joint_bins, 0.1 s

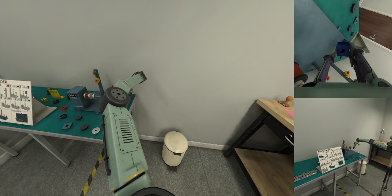R joints -36 107 118 54 112 108 131, 819 348 139, -26 82 -51, -54 32 78, 35. Torso joints 607. Base. Camera 243 12 552, 80 11 -58, 14 -99 0

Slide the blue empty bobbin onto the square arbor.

128 128 134 135 134 127 131 64 128 128 128 128
